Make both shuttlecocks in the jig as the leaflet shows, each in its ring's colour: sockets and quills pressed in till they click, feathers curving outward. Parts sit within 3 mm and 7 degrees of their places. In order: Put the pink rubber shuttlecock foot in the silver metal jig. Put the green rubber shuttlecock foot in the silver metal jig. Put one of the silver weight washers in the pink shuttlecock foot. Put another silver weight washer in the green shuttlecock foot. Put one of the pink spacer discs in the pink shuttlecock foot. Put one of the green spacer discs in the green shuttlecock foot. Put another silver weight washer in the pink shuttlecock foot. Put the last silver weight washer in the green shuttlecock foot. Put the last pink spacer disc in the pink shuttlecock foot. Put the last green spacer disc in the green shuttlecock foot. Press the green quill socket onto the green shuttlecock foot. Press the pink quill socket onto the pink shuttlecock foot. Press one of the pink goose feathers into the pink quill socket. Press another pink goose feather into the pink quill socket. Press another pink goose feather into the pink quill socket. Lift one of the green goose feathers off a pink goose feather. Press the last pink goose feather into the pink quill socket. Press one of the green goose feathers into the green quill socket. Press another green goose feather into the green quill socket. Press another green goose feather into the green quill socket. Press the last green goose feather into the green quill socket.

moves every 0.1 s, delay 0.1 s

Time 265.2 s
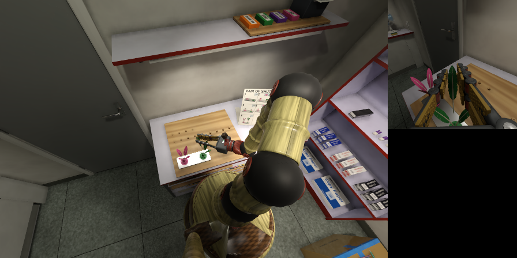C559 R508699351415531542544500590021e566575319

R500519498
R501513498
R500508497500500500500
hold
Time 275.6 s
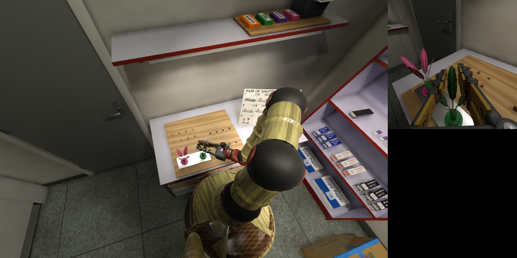C559 R510715349416532543545499589022e571588324

hold
hold
R499499498500500500494
R500498498
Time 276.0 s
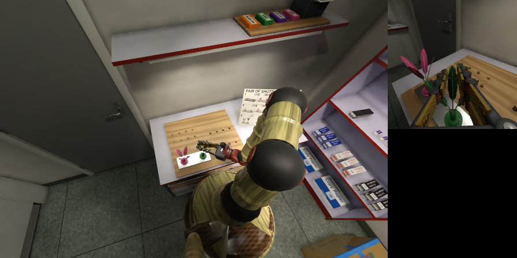C559 R510715349416532543545498589021e571588324

R500498498500501500500
R501498499499502500500
R500499499500502500500
hold
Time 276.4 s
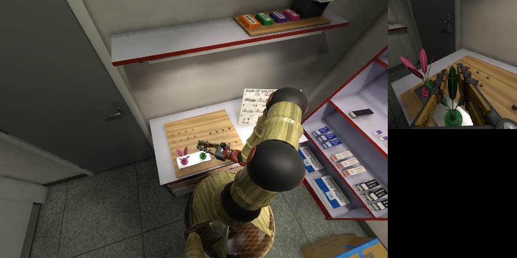C559 R510715349416532544546498589021e571588324

R499499498500501500500
hold
hold
hold
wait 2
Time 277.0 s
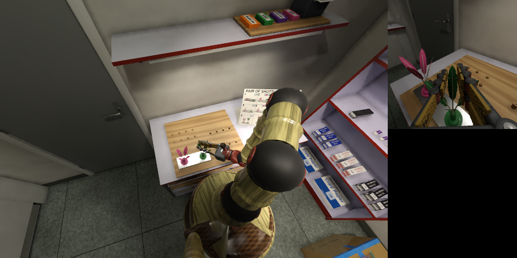C559 R510715349417532545547498588021e571588324

R499499498
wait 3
R500499498500500500510
R500499498500500500507
hold
R499499499
hold
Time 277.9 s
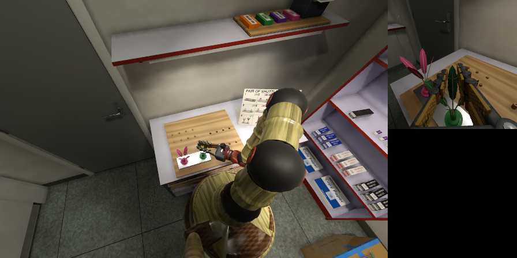C559 R510715349417532545547498588022e571589324

hold
hold
hold
R500496499
R500491498
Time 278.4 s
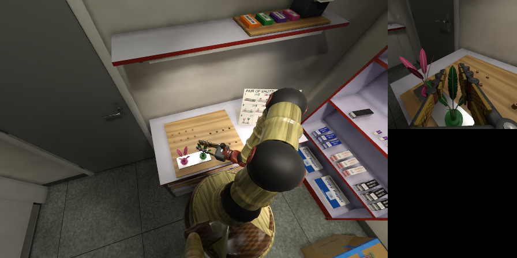C559 R510715349417532545547498588028e571588324

R500481498
R499471499
R500467500499500498534
R500469500498499496500
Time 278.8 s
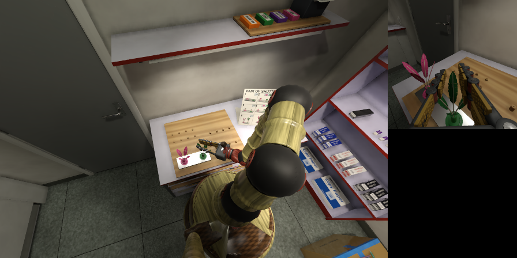C559 R510707349417533545547498588028e568577319

R501471501495499492500
R503472503492499486500
R504474504490499481500
R504478503489499479500
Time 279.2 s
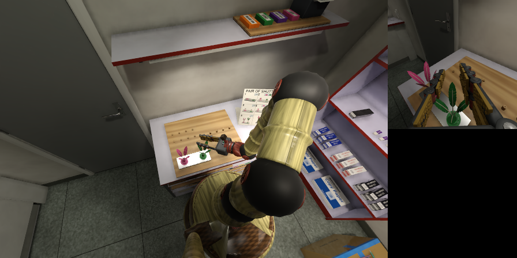C559 R511695350423549541547499588042e556555305

R503483503490499481500
R503487503493499487500
R503492502496499493500
hold
